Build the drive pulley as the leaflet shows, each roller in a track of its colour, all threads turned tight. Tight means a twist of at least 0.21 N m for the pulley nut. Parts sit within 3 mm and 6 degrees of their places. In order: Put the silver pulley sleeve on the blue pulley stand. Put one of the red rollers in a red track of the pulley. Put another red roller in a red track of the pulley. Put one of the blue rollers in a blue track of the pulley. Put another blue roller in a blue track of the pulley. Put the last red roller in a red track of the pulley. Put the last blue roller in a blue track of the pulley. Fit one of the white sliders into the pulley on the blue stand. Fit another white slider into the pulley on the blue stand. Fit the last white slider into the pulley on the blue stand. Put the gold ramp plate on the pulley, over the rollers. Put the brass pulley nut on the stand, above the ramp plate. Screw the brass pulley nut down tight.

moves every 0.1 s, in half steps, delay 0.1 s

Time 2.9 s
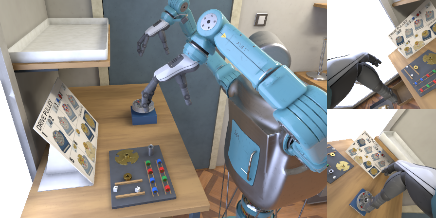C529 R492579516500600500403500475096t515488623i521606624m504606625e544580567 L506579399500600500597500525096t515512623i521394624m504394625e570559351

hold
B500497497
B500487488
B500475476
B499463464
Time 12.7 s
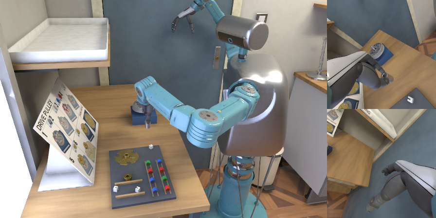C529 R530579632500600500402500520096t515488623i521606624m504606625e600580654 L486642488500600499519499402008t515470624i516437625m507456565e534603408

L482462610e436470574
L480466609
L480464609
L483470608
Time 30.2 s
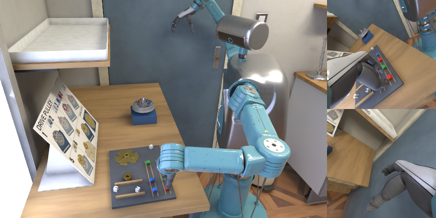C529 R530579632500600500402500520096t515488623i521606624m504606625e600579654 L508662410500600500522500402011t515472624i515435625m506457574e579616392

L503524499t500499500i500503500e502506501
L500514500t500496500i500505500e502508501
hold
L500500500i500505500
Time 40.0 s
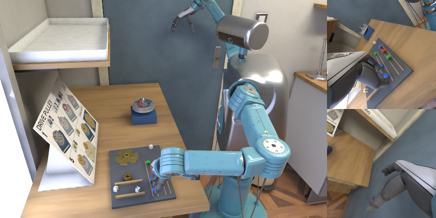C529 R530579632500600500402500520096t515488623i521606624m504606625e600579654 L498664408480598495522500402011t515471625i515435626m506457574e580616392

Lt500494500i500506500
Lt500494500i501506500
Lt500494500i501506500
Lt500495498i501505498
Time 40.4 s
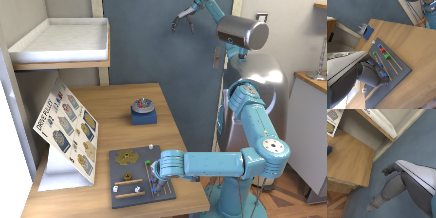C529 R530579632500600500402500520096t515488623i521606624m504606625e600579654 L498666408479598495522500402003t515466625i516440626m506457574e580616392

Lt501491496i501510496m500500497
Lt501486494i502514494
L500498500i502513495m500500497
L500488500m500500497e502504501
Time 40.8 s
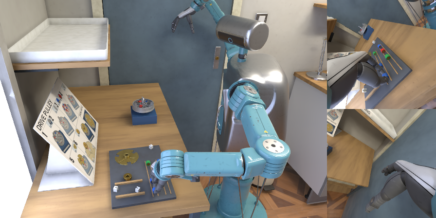C529 R530579632500600500402500520096t515488623i521606624m504606625e600579654 L498666408479598495522500402001t515465624i516441625m506456572e580616392

L500476504m500500497e497508501
L496462523t502487496m500500497
L492448549
L487442581501496498500m500500497
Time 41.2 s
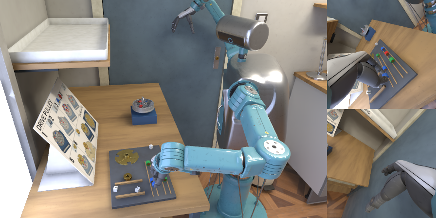C529 R530579632500600500402500520096t515488623i521606624m504606625e600580654 L498660411479598495522500402001t515465624i516441625m507456568e580617392

L486444603502490497500
L486448615504484498500
L484452618506478497500m500500497
L483456620509472496500
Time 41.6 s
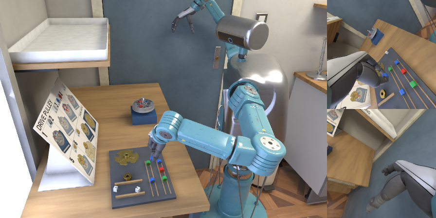C529 R530579632500600500402500520096t515488623i521606624m504606625e600579654 L495648433481598495530501405001t515465624i516441625m507456566e575614392

L483458620509468496500
L484462621509466496500m500499498
L483464623511464497500
L482468624513462498500
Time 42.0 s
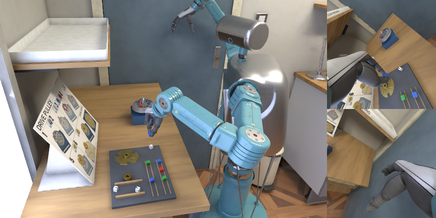C529 R530579632500600500402500520096t515488623i521606624m504606625e600579654 L492640456485599496549504413001t515465624i516441625m507456563e564609393

Re500500500 L483470623513462498500e408456538
L485472624513462498500
L482474624512460500500
L483482627512462500500
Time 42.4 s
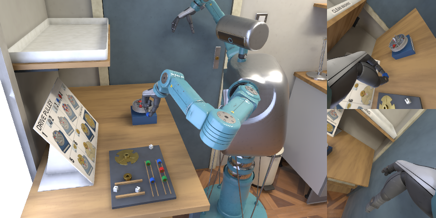C529 R530579632500600500402500520096t515488623i521606624m504606625e600579654 L488633483486599500571510430002t515465624i516441625m507455562e544600401

L483484627512464500500e400446606
L484490625511466502500e410452617
L484496625510468503500e422458628
L483508627508474502500
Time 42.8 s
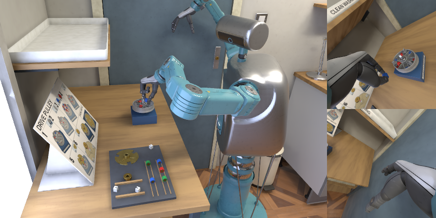C529 R530579632500600500402500520096t515488623i521606624m504606625e600579654 L484630513486599504588515455002t515465624i516441625m507455562e522589423

L485520624506478501500
L487544608504486500500
L490558584503494502500
L492558549e484526555
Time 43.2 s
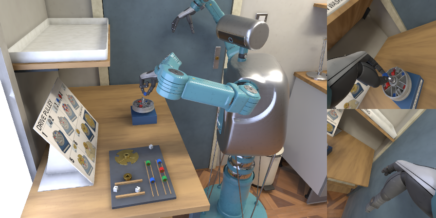C529 R530579632500600500402500520096t515488623i521606624m504606625e600579654 L481636538484599505593517468002t515465624i516441625m507455562e510587451

L497548521e491520523
L500528504
L500510500
hold
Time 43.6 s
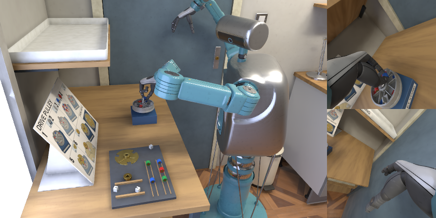C529 R530579632500600500402500520096t515488623i521606624m504606625e600580654 L480644543483598506593517468002t515465624i516441625m507455562e508591459

hold
hold
L500508500498500499500
L500514500499500497500
L500514500
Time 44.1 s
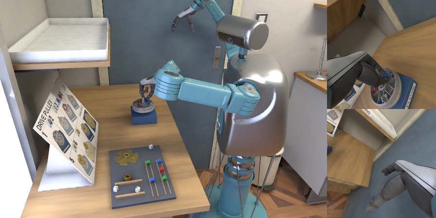C529 R530579632500600500402500520096t515488623i521606624m504606625e600579654 L480646543484599505593517468002t515465624i516441625m507455562e507592459

L500510500
L503506499
L505504499
L504504498
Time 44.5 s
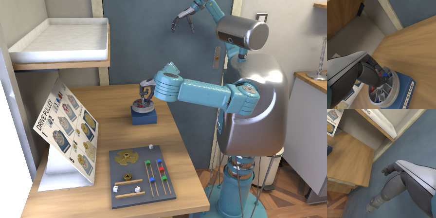C529 R530579632500600500402500520096t515488623i521606624m504606625e600579654 L480648543485599506593516468002t515465624i516441625m507455562e507593459

hold
L500504500
hold
hold
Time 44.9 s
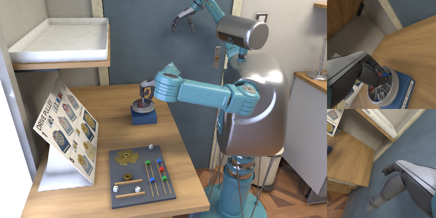C529 R530579632500600500402500520096t515488623i521606624m504606625e600579654 L481648543485599506593516468002t515465624i516441625m507455562e507593459

hold
L500500500497500501500t501493498i501507498
Lt500501500i500501500
L500500500497498501500i500499500
Lt500502500i500499500
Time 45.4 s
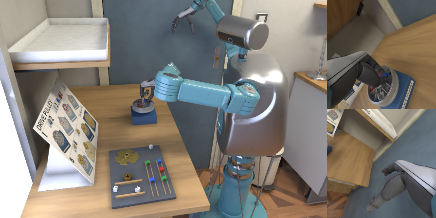C529 R530579632500600500402500520096t515488623i521606624m504606625e600579654 L481648543484599504593516468003t515466624i516440626m507455562e507593459

L500500500501500498500t500502500i500498500
hold
Li500498500
L500498500502500501500
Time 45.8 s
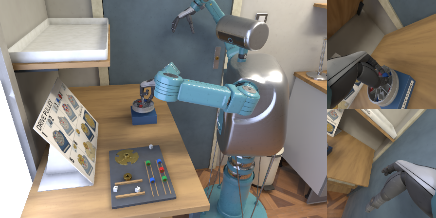C529 R530579632500600500402500520096t515488623i521606624m504606625e600579654 L481648542485599504594516468005t516467624i516439625m507455562e507593460

L500488500t500502500i500498500
L501476498m500500501
L501458482m500500502
L505446461500502500500t500503500i500498500m500501507e515468455
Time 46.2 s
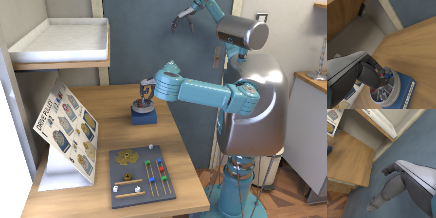C529 R530579632500600500402500520096t515488623i521606624m504606625e600579654 L481645542485599505593516468008t515469624i516437625m507455563e507592459

L509452426498506499500m500501505e524470419
Re503498499 L513466396497512498500m499501507e537488387
L513482380495520497500m499500505e550506364
L512494377492528498500m500500505e563520365
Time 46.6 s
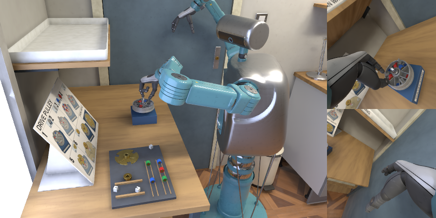C529 R530579632500600500402500520096t515488623i521606624m504606625e600579654 L483636524485599505591515462011t515472624i516435625m506457570e512587442

L513500375492534498500m500500502e579530370
L515506376490538497500m500500502e592538376
L515510376489540498500
L515516376488542500500
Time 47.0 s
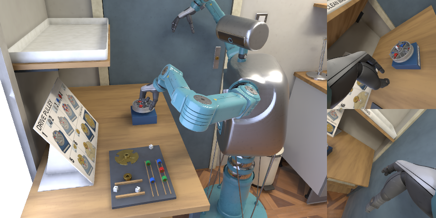C529 R530578632500600500402500520096t515488623i521606624m504606625e600579654 L486636498487599502579511439011t515472624i516435625m506457573e529593414

L512518377487544502500
L512518377487546502500
L514522378489544503500
L514526378488542505500
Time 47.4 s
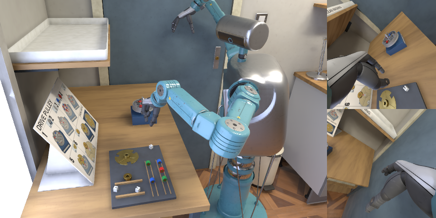C529 R530579632500600500402500520096t515488623i521606624m504606625e600579654 L489640471486599498555506417011t515472624i516435625m506457574e550604398

L514528378490540506500
L514530378491538504500
L514534378491534504500
Re500500500 L514536383492528505500e538522495
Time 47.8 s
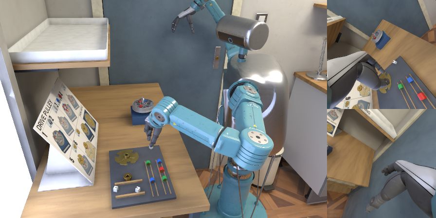C529 R530579632500600500402500520096t515488623i521606624m504606625e600579654 L492646445482598497529502404011t515472624i516435625m506457574e566610393

L513538392495518504500
L509538406496510502500
L507536432
L504530458
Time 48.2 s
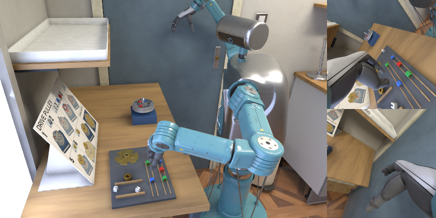C529 R530579632500600500402500520096t515488623i521606624m504606625e600579654 L494654423479598497518501402011t515472624i516435625m506457574e574614392

L501518482
hold
L500502500
hold
hold
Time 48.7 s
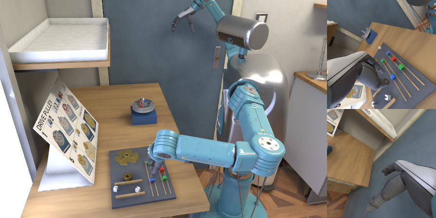C529 R530579632500600500402500520096t515488623i521606624m504606625e600579654 L495658419479598496518500402011t515472624i516435625m506457574e576614392

L503510502500498500500
L505522503500496500500
L506528501501494498500
L503528502500494500500
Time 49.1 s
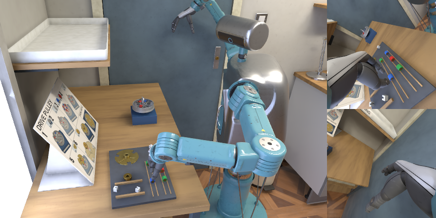C529 R530579632500600500402500520096t515488623i521606624m504606625e600579654 L495661419480598496520500402011t515472624i516435625m506457574e577615392

L502526501
L501524498t500498500i500503500
L501514498t500496500i500505500
Lt500496500i500505500
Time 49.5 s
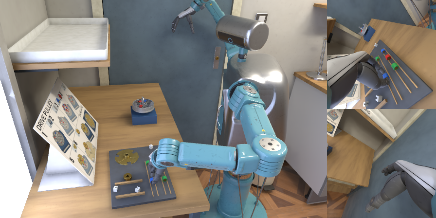C529 R530579632500600500402500520096t515488623i521606624m504606625e600579654 L496666419480598495522500402009t515471624i516436626m506457574e578615392

Lt500496500i500505500
L500500500t500496500i501505500
Lt500496500i500504500
Lt500498499i500504498
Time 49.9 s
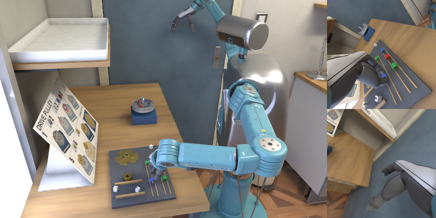C529 R530579632500600500402500520096t515488623i521606624m504606625e600579654 L496666419480598495522500402003t515467624i516441626m506457574e578615392

Lt500494498i501509497m500500498
Lt501489496i502513495m500500497
Lt501487496
L500498500t501486496i502512496m500500497
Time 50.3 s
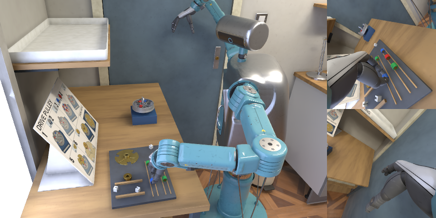C529 R530579632500600500402500520096t515488623i521606624m504606625e600579654 L496666419480598495522500402002t515467624i516443625m506456573e578615392

L500488500t501487496m500500497
L498476503m500500497
L494464522m500500497
L490454545
